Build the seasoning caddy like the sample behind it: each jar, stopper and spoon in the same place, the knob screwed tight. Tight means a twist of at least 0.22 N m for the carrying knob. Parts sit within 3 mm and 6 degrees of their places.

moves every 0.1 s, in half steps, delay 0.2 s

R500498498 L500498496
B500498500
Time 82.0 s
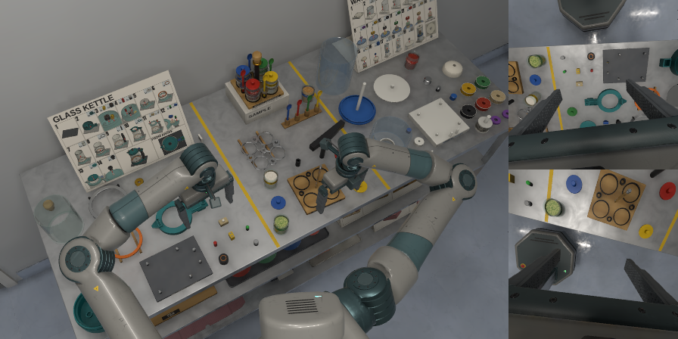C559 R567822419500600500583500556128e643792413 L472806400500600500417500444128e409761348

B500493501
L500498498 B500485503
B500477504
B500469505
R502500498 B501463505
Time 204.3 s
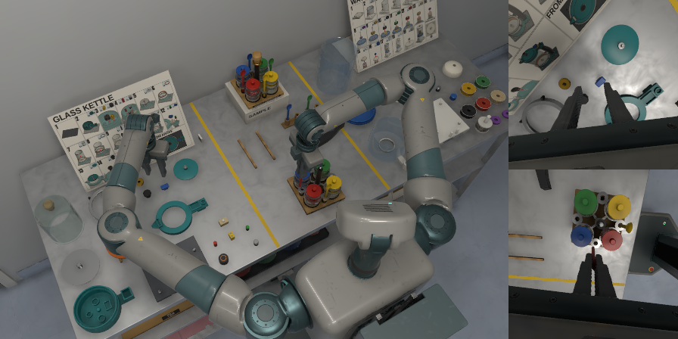C559 R545839449499600500542500409007e623769482 L414857461502600499599498487043e420785376

L428546506
L456530503502496504500
hold
L496502500
hold
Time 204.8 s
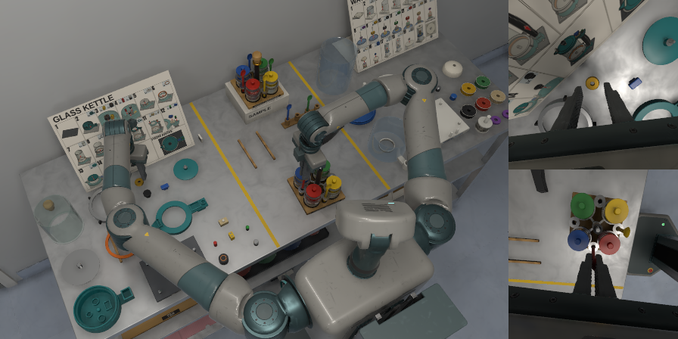C559 R546839448500600500542500409007e624769482 L402865463501600500600499491043e423789380

hold
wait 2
R502500500 L504498500
L506496500
hold
R502500500
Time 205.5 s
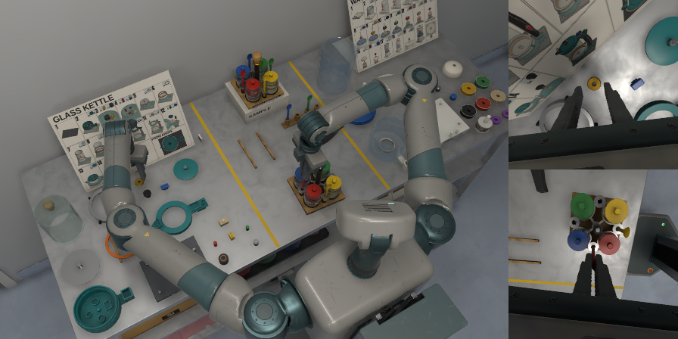C559 R546839449500600500542500409007e624769482 L402865463500600500600500491043e423789380

L502498498
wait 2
R502500498
R500504496500496500500
R498506496
R498510496
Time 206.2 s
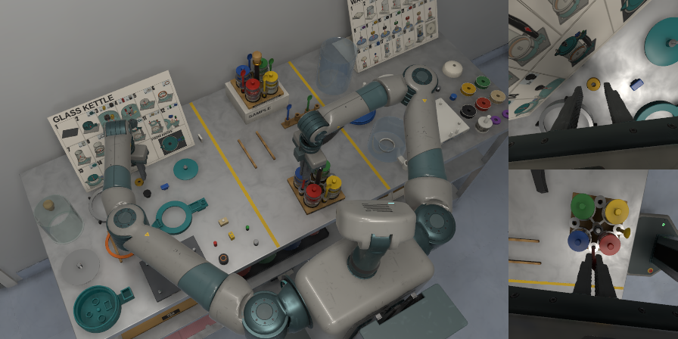C559 R546840449500600500542500409007e624770482 L402865463500600500600500491043e423789380

R500510498
R502512498
R502512500
R502512500
R500512498
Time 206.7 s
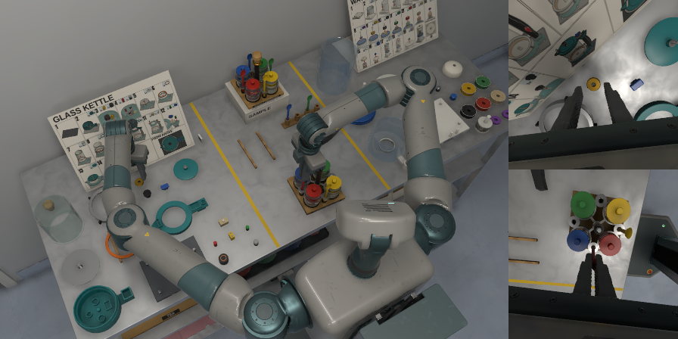C559 R546842449500600500543500410007e623771483 L402865463500600500600500491043e423789380

R500512498
R500512498
R502512498
R502512498
R502512498
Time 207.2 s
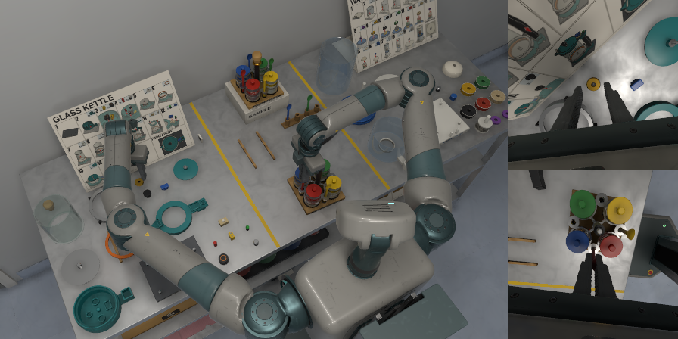C559 R545845449500600500543500410007e623773483 L402865463500600500600500491043e423789380

R502512498
R502512498
R502512498e498504500
R500512500
R500510500
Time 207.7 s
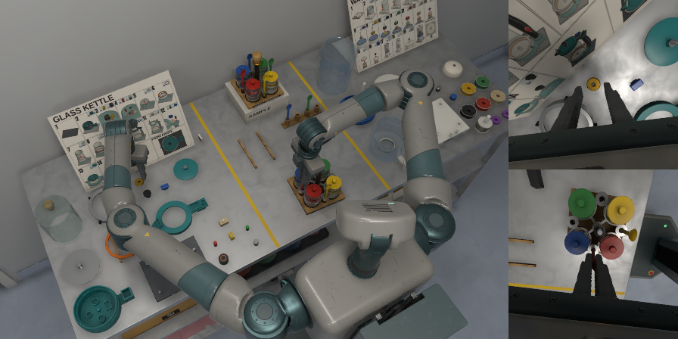C559 R546848448500600500543500410007e623775483 L402865463500600500600500491043e423789380

R500510500
R502512498
R502512498
R502510498
hold
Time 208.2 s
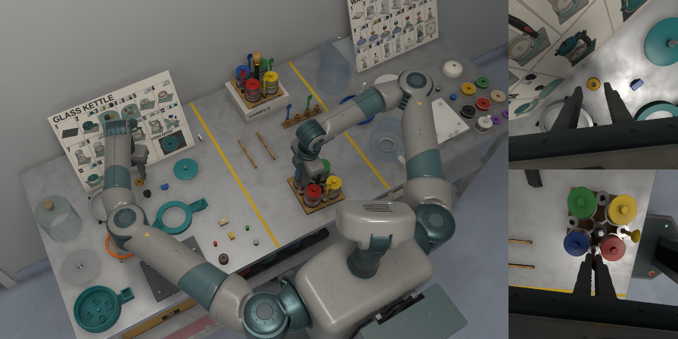C559 R545850449500600500543500410007e623776483 L402864463500600500600500491043e423789380

hold
R502498500
hold
hold
hold
R502498498502500500519 L502510498
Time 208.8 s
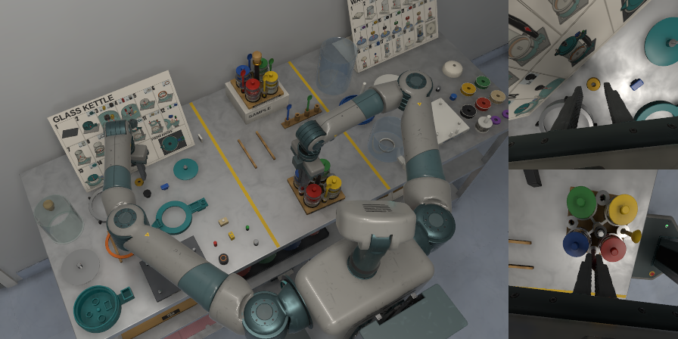C559 R545850449500600500543500410007e623776483 L402865463500600500600500491043e423789380

L502526496
L502544496
L502550496
L502542498
L502528498
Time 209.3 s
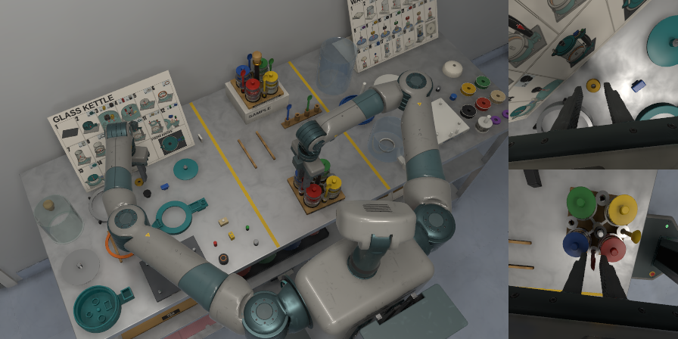C559 R546850449500600500543500410026e623776483 L402870463500600500600500491043e424792381

hold
R500496498
R500482498
R500466498 L502498498500498500479
R502444498
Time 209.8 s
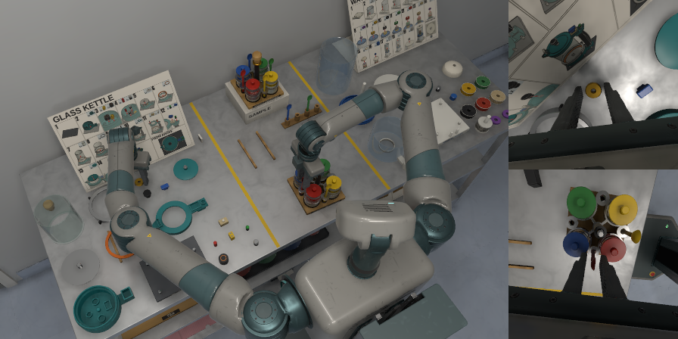C559 R546850449500600500543500410026e623776483 L402874463500600500600500491043e424794381

R502430500
R500414510
R499406528500498500500
R496418562e522462493
R491440596498498500503e524478495
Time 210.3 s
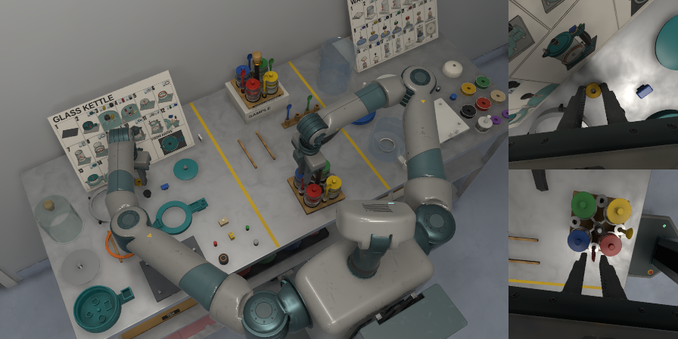C559 R545838449500600501543501410026e624768482 L402874463500600500600500491031e424794381

R490470622e518496497
R488492634500498500500 L502494498
R486510638502498500495 L502480498
R486518638502496500500 L504456496500502500500
R484522637 L514424496
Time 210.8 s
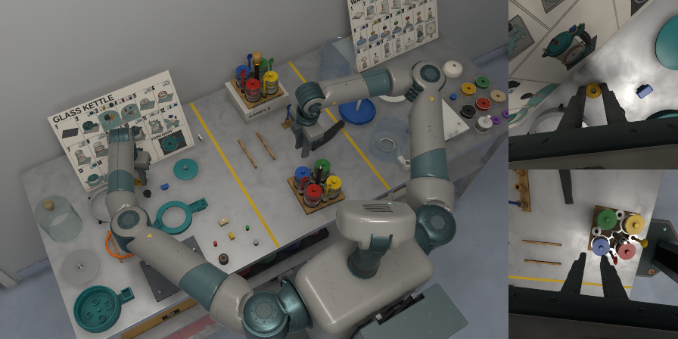C559 R543829473500600499545499411024e628766481 L402874463500600500600500491031e424794381

R484524637 L530402495
R484522637504498500500 L560398494500502500500
R484522639 L588408493500504500500
R486522638504498500500e444514504 L614434493
R486522632504496502500 L630454494498504498500
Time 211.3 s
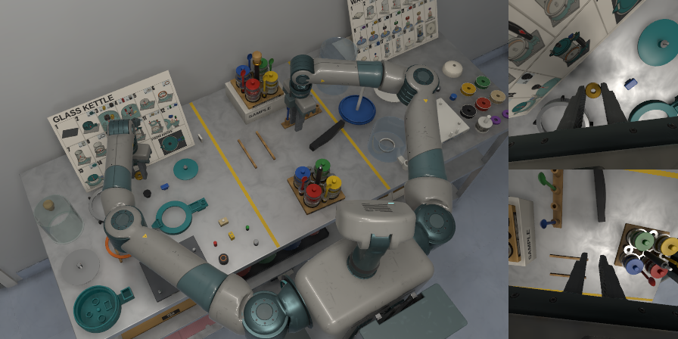C559 R539833502500600499546499411024e622771483 L410857462500600500599500490031e421785377

R488520618 L638474496
R491518596 L642484496498504498500
R494512562 L644492494
L642494492500504498500
L644496490
